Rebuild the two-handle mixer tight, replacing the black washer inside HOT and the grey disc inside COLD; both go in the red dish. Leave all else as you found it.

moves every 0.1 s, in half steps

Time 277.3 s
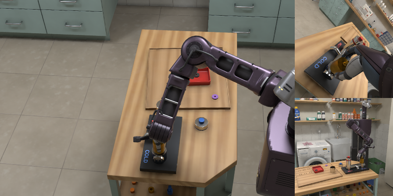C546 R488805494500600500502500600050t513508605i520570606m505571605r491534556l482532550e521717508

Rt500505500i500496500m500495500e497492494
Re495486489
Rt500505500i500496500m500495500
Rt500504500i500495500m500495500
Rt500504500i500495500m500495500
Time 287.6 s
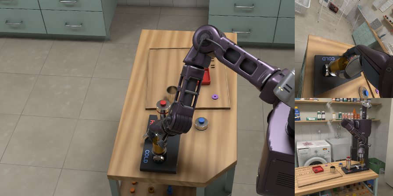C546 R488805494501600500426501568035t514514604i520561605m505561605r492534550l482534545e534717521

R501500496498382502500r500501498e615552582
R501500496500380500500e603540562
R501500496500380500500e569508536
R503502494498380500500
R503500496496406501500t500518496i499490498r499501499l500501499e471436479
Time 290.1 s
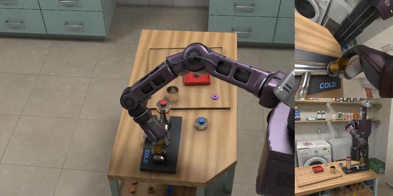C546 R488805493500600499580499440035t514513604i520560605m505560605r491536547l482535543e522725510

hold
R502500500
hold
Rt499517497i499493499m500492498
Rt500507499i499497499m500497499
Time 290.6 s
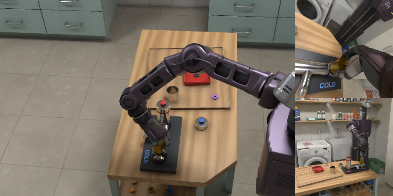C546 R488805494500600500581500441035t513513604i521560605m505561605r491536547l482535543e521723508

Rt500499500i500501500m500501500
Rt500497500i500503500m500503500
Rt500495500i500505500m500504500
Rt500493500i500510500m500509500r500499503l500500502
Rt500496500i500508500l500499503
Rt500499500i500505500m500505500r500498506l501498505
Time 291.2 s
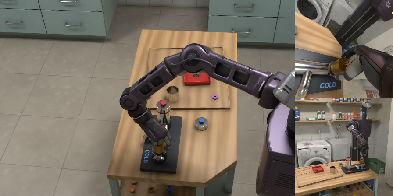C546 R489805494500600500581500441051t513506604i521571605m505570605r492535549l482534545e521724508

R500498498500502500500r500500504l500499503
R500498498500536500500i499500500r500500503l500500503e522510529
R502500498502580500500t500501500r500500502l500500502e555522570
R504500499502612500500
R504500499500620502500r500500502
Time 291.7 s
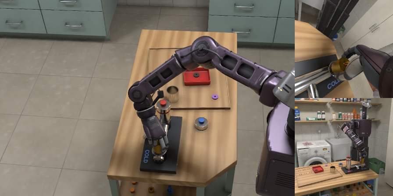C546 R489805494501600501539500408050t513508604i520571605m505571605r492534554l482533549e530726518

R502496498500620502500r500500501l500500501
R499496496500622502500
R499498496500620500500r500499501e594512561
R500498498500618502500e585512548
R500496500498592502500
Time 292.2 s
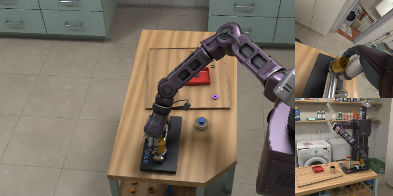C546 R488805494501600501443502418050t513508604i520571605m505571605r492534555l482533550e550726532

R499496496496558502500
R499500494498536500500
R499500494500528500500
R502500500502528500500e482458486
R502498500500528500500e489468489
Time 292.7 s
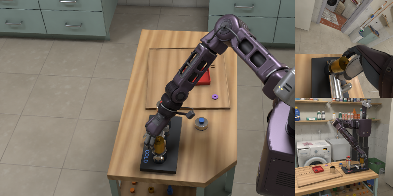C546 R488805494500600501421500439050t513508604i520571605m505571605r492534555l482533550e549716531

R504498498500526500500
R501498494500526500500e513514508
R501500496500530500500
R501502496500550500500
R500500500500574500500
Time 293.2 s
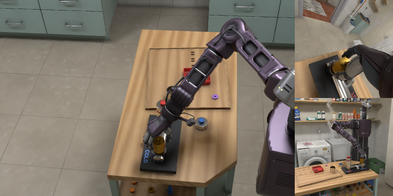C546 R489805493501600500406501467050t513508604i520571605m505571605r492534555l482533550e555723534

R499498504502592502500e521568507
R496496501502606502500
R496498497500614502500e453534478
R498500496500620500500e427518465
R499502494500620500500e392468445
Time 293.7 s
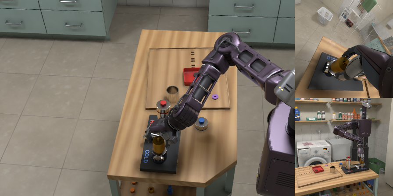C546 R488805494500600499417501556050t513508604i520571605m505571605r492534555l482533550e550735531

R499500494502616498500
R498498500504618499500
R501496504504618498500e391408391
R502494504504608499500e421438405
R502494502502568500500
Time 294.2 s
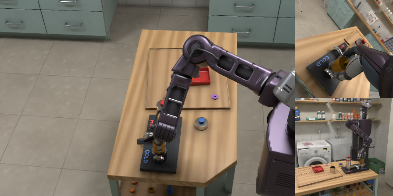C546 R488805494499600500496500600050t513508604i520571605m505571605r492534555l482533550e523718510

Re485490478
R502498502500506498500
hold
hold
Rt500503500i500498500m500497500
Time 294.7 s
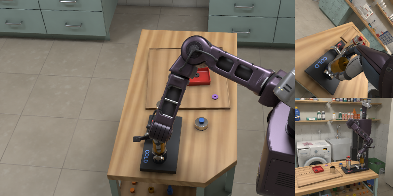C546 R488805494500600500502500600050t513508604i520571605m505571605r492534555l482533550e521716507

Rt500506500i500495500m500495500
Rm500495500e495492491
Rt500505500i500495500m500495500
Rt500501500i500495500m500495500
Rt500499500i500495500m500495500
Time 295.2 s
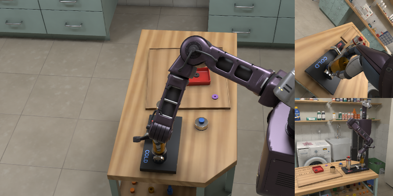C546 R488805494500600500502500600038t513513604i520564605m505564606r492534555l482533550e521715506

Ri500495500m500497500
Rt500505500i500499500m500498499
Rt501513499i500496499m500495498r500500498l501500499
Rt501519497i499493498m500492497l501500498
R502500498500498500500i499491498m500491497r500500497
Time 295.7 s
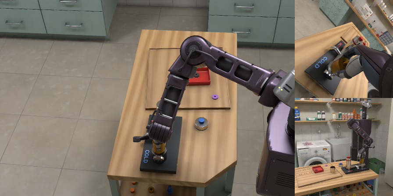C546 R488805494500600500502500600035t513514604i520562605m505562605r492534554l482533548e521715506

R500500500500466500500t501518496i499490498m500489497l501500498
R500498500500424500500r500500498l501500498e521478522
R502498500500392500500r500500498e545490553
R502500498500382500500m500491497r500500498l500500498e571518584
R499500496500380500500e598542604
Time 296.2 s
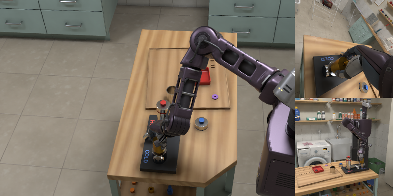C546 R488805494501600500442501581035t514514604i520561605m505561605r492533551l483533546e529714516

R499500496500380502500t499519496r500500498l500500498e614554600
R501500496500380502500e616550584
R502500498500380500500e603536562
R501502496500378500500r500501498l500501499e567508534
R503502494498380500500
